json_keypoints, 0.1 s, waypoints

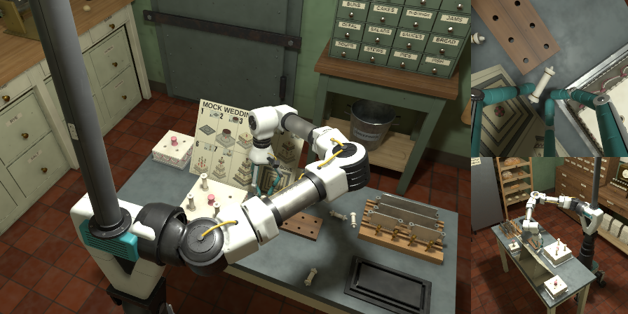R 499 -198 73, -19 -6 -98, -37 93 2, 19, tips 0 -31 199, 7 4 199, -7 4 200. Base. Camera -327 -438 1098, 66 27 -70, 35 -94 -3
{"arm": {"points": [521.4, -191.1, 190.6, 506.0, -216.4, 72.7, 491.4, -180.1, 73.3], "thumb": [0.0, -31.3, 199.1], "index": [7.0, 4.1, 199.3], "middle": [-7.2, 4.5, 199.8]}, "base": [0.0, 0.0, 0.000]}

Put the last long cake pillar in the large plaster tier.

{"arm": {"points": [523.7, -191.7, 174.8, 507.6, -218.0, 57.2, 493.9, -182.1, 57.3], "thumb": [0.0, -31.0, 197.8], "index": [7.8, 4.0, 200.2], "middle": [-7.9, 4.0, 199.9]}, "base": [0.1, -0.6, 0.001]}
